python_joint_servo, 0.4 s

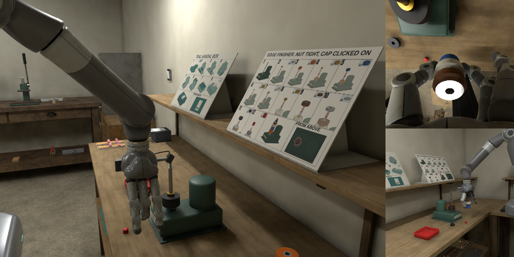R joints -28 11 -13 123 -11 54 93, 466 115 125, 0 0 -100, -9 -100 0, 44, tips 0 -35 176, 30 95 176, 0 32 178, -30 108 170. Torso joints 705. Camera 264 -660 543, 42 88 -23, 90 -43 0
arm.servo_j([-0.487, 0.190, -0.230, 2.145, -0.190, 0.950, 1.624])
arm.gripper.move(0.044)
arm.move_thumb(0.000, -0.035, 0.176)
arm.move_index(0.030, 0.095, 0.176)
arm.move_middle(0.000, 0.032, 0.178)
arm.move_ring(-0.030, 0.108, 0.170)
torso.move(0.705)

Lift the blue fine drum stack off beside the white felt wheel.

arm.servo_j([-0.460, 0.292, -0.214, 2.260, -0.066, 0.692, 1.642])
arm.gripper.move(0.029)
arm.move_thumb(0.000, -0.020, 0.172)
arm.move_index(0.030, 0.095, 0.175)
arm.move_middle(0.000, 0.010, 0.171)
